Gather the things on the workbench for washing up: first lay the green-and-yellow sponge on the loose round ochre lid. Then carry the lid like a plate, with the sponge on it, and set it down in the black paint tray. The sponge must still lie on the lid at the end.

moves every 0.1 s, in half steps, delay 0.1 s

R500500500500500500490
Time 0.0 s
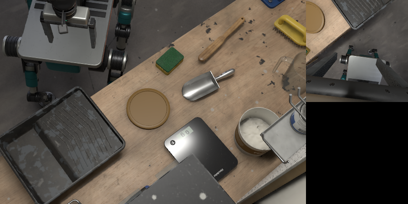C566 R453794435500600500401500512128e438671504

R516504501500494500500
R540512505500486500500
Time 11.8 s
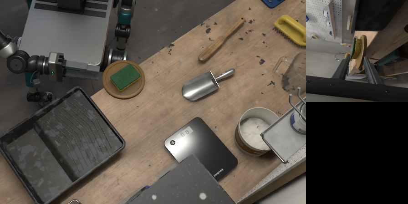C566 R473835427599507491492600497045e356776487

R498518501
hold
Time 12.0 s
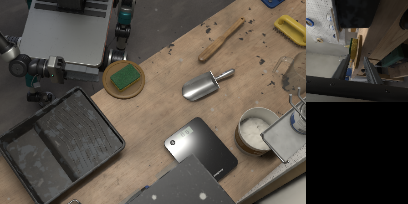C566 R472839427599501489499600500045e357783488

R500500500500500500500
R500500500
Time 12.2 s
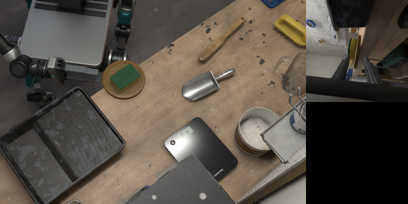C566 R472840427599500488500600500045e358784489

hold
R513500498
R530500497
R545498496
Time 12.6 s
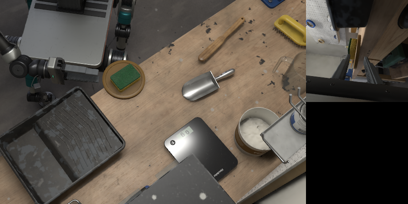C566 R472840427599500488500600500045e358784488

R547498495
R536498496
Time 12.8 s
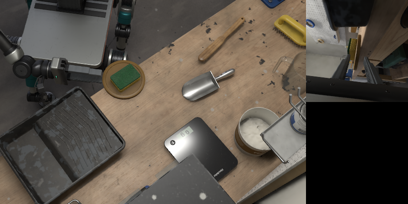C566 R476840427599500489500600500045e359786487

hold
hold
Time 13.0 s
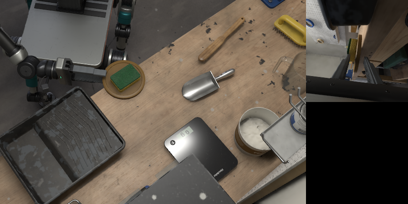C566 R480839427599500489500600500045e360787486

R500500500500500500460
R500500500500500500460
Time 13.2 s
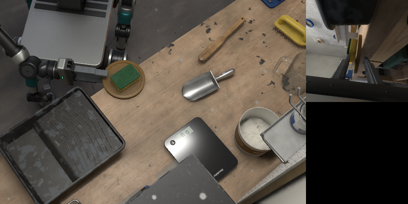C566 R481839427599500489500600500045e361787485

R500500500500500500466
hold
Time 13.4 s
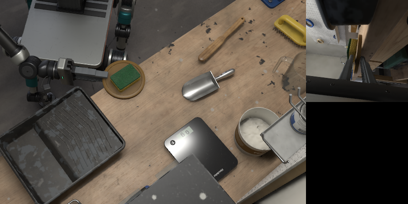C566 R481839427599500489500600500013e361787485

hold
hold
R498480496500502500500
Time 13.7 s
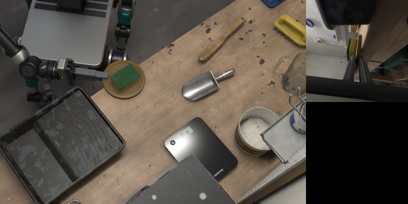C566 R481839427599500489500600500012e361787485

R497454493501504502500
R491422482503510501500
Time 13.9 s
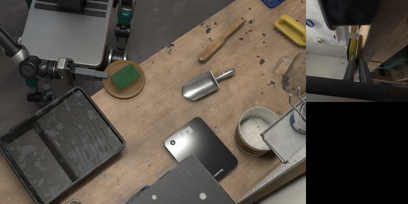C566 R481838426599500488500600500012e360787485

R485402469503516501500
R476400445503524501500
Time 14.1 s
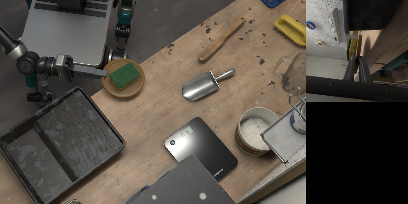C566 R480830425599501485499600501012e358782487

R465408422505532502500
R455432402506540504500
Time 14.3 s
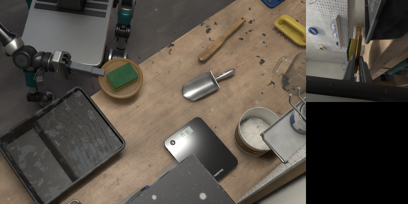C566 R478821419597502477498600502012e355777489

R449454394506544504500
R446470388506546504500
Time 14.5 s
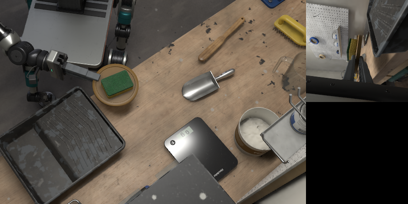C566 R474816411594504466497600504012e353774492

R446476386508546503500
R443480385509548505500
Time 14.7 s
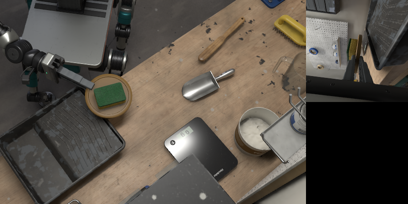C566 R469813401588506453497600507012e352776495

R440486385509548505500
R441496386507544505500
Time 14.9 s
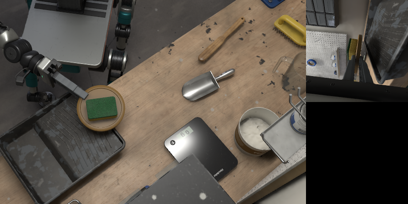C566 R464811391581509442497599510012e352779496

R445504394506540504500
R455508415504532505500
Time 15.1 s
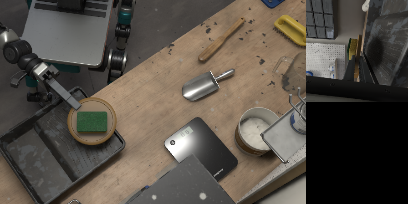C566 R459811381572511432497599513012e353783497

R466508439504524503500
R481506465
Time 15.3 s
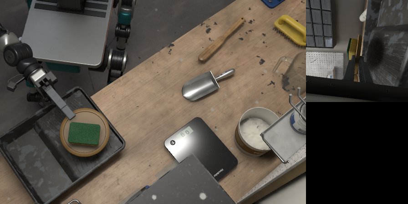C566 R455812373566513426497599515012e356788496

hold
hold
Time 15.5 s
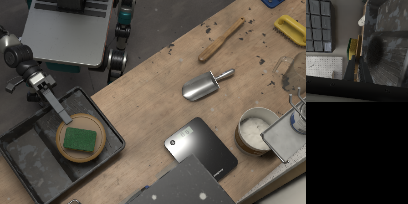C566 R453812370563514423497599516012e357791495

hold
R502510499505500502500
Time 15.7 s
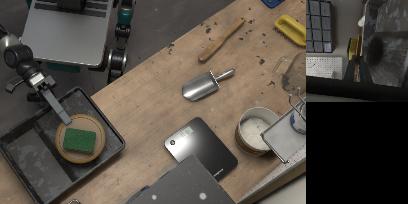C566 R453812370562514423497599516012e357791495

R500522500511500504500
R500532500517498503500
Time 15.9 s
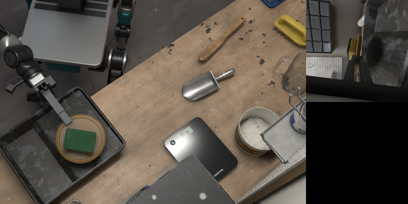C566 R453813370562515423497598517012e357791495

R500534500519498502500
R500530500517498503500
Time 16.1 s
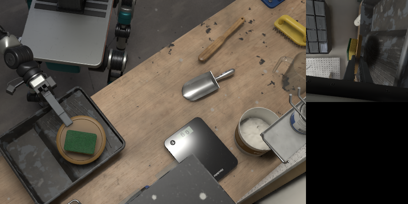C566 R453816370563520425496597522012e357788493

R499524498515500504500
R497516499
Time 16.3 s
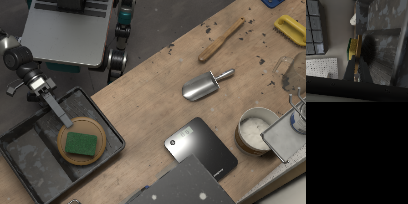C566 R454819370563524426495596527012e356784491

hold
hold
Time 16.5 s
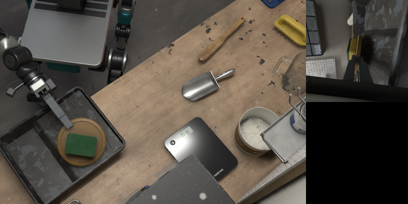C566 R453820370562527427494595530012e356781490

hold
R500500500500500500510
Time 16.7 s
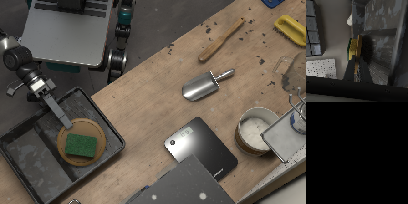C566 R453820370562527427494595530012e356781490

R501500502500500500508
hold
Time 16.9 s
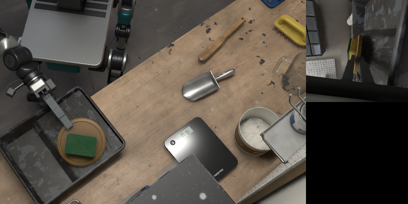C566 R453820370562527427494595530021e356781490

hold
R500500500501500502506
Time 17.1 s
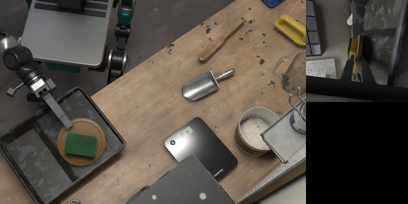C566 R453820370562527427494595530020e356781490

R496508506504498505500
R492516515511498508500
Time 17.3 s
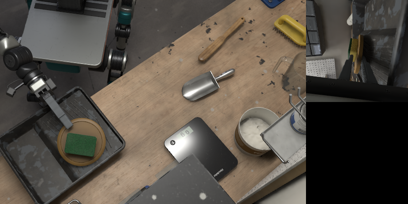C566 R453820370562528427493595530026e356781490

R488524521514496511500
R484522527516496510500
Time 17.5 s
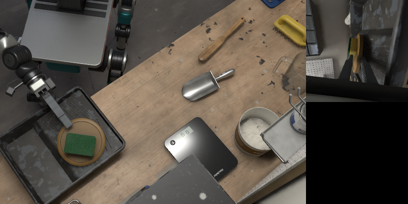C566 R452822372562532428491594533026e355777489

R476510534513498509500
R468490540
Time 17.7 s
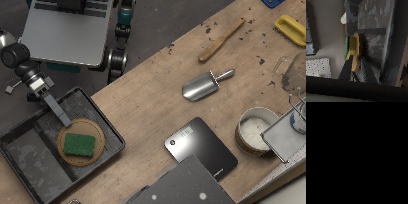C566 R451824374562537431487592538026e354771488

R461458543504500505500
R459430544
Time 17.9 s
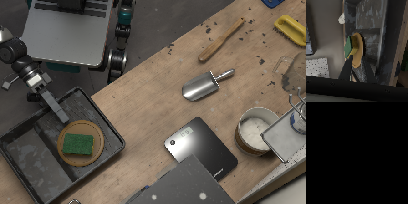C566 R448823378561539431486591540026e353766490

R461406543
R464396541500500500540
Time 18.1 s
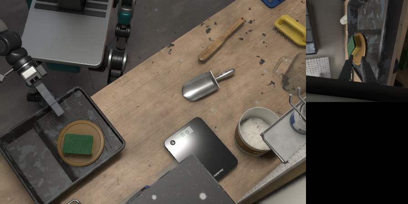C566 R444816382561540431485590540026e351758494

R475406532500498500540
R484426521500498500540
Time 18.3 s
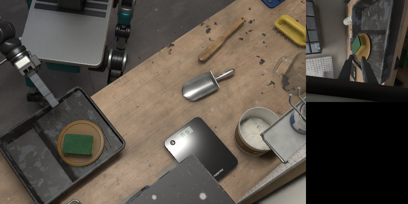C566 R441806385561540431485590540039e349747498

R494456510500498500521
hold
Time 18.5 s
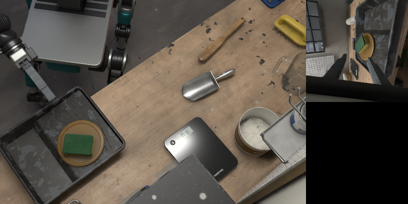C566 R440800387561541432485590540070e350738501

hold
hold
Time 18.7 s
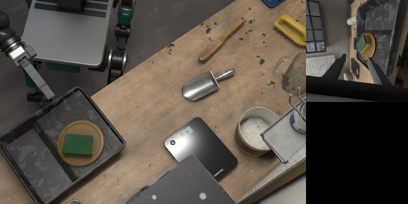C566 R440799387561541432485590540070e350734502

hold
hold
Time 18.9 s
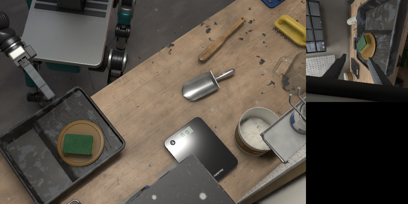C566 R440799387561540432485590540070e350734502

hold
hold
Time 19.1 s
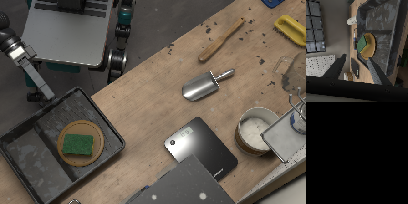C566 R440799387561540432485590540070e350734502

hold
hold
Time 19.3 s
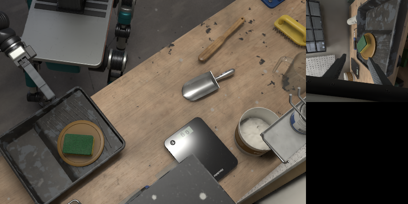C566 R440799387561540432485590540070e350735502

hold
hold
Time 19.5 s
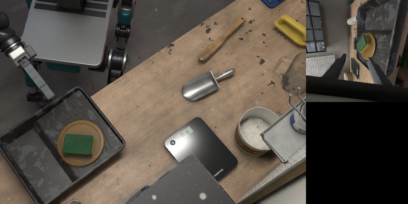C566 R440799387561540432485590540070e350735502

done
